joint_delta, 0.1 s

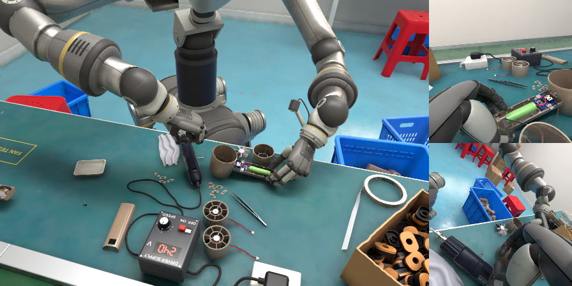R joints 74 82 -67 119 104 -48 -51, 515 -265 817, 0 0 -100, 26 97 0, 2, tips 15 29 91, 15 50 92, 5 37 62, -8 34 56, -18 32 50. L joints 71 14 -57 76 75 -49 8, 656 -118 767, -36 -50 -78, -77 64 -5, 27, tips 13 -18 104, 20 -58 105, 5 -57 106, -8 -36 47, -19 -35 43. Torso joints 150. Camera 1040 -505 1316, -65 38 -65, 50 87 2

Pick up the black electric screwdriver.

R500501500501498500502501t500495505i501497500m499499497r500500502l501500502 L500500500499500500500485t501484496i499507499m500509497r500500500l500501501
